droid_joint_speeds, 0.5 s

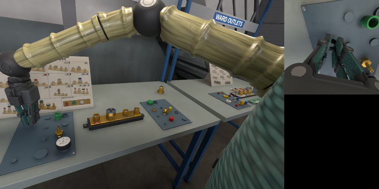R joints 107 -14 51 64 -52 -62 97, 780 312 938, 0 1 -100, -56 -83 -1, 13. Torso joints 701. Camera 181 255 1334, 66 -60 -45, -61 -78 14

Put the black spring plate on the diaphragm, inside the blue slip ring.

[0.30, 0.38, -0.04, 0.68, -0.05, 0.18, 0.12, 0.92, -0.003]
